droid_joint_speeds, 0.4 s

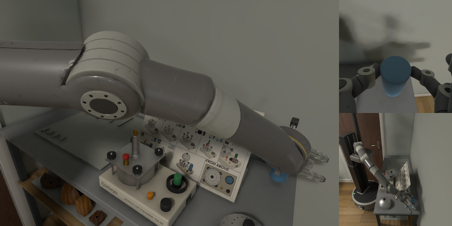R joints 39 81 29 45 34 33 -14, 934 -277 929, 80 25 -54, 32 -95 4, 49, tips 0 -37 175, 30 99 175, 0 35 177, -30 107 171. Torso joints 834. Base. Camera 282 -511 1342, 51 73 -45, 84 -54 7

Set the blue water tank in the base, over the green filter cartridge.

[0.01, -0.12, -0.02, 0.09, 0.00, 0.00, 0.05, 0.78, 0.000, 0.000, 0.000, 0.000, -0.008, 0.002, 0.000, 0.000, 0.000, 0.000, -0.002, 0.001, 0.000, 0.000, 0.000, 0.000]
